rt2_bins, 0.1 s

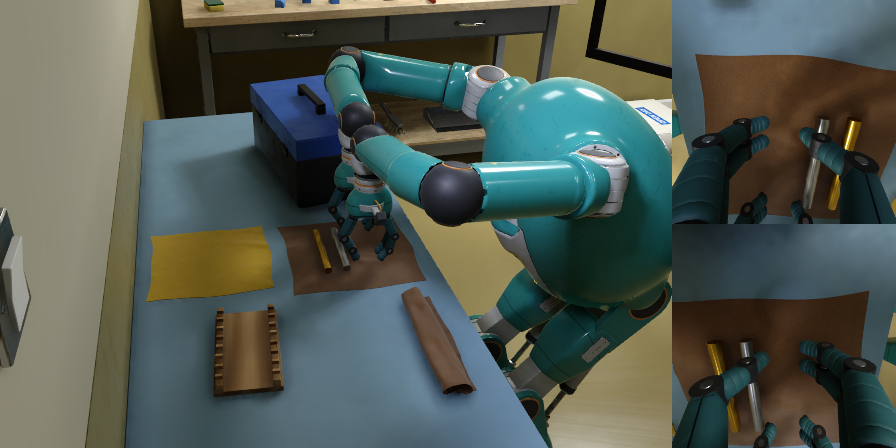R 440 -70 32, 0 0 -100, -100 1 0, 32, tips 0 -25 146, 12 24 147, -12 24 147. L 442 47 31, 0 0 -100, 100 0 0, 33, tips 0 26 146, 12 -24 147, -12 -24 146. Base. Camera 745 1181 788, -18 -84 -51, -98 21 0

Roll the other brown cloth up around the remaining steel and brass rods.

0 128 128 127 128 128 128 189 128 128 128 128 128 128 128 128 128 128 128 127 128 128 128 189 128 128 128 128 128 128 128 128 128 128 128 128
